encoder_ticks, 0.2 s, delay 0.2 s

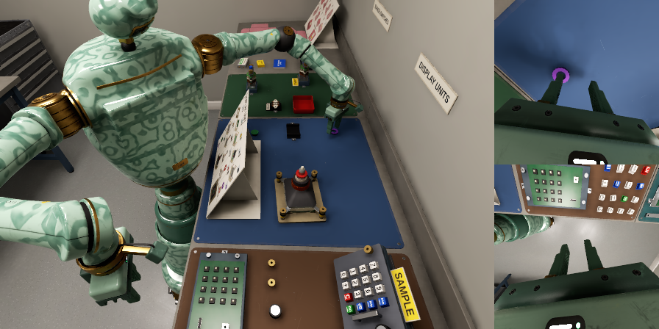R joints 108 47 -97 84 -120 116 117, 517 -299 312, 0 0 -100, 88 -47 0, 30. L joints 76 84 -107 68 122 -68 2, 321 652 49, -1 -1 -100, 4 -100 1, 49. Torso joints 417. Base. Camera 837 -256 848, -55 44 -71, 66 75 -5
3281,2581,946,3008,688,3373,3374,30,2912,3001,828,2825,3431,1279,2069,49,417,0,0,2048

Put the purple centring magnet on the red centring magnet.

3281,2581,946,3008,688,3374,3374,30,2857,2969,826,2710,3506,1316,1955,49,417,0,0,2048
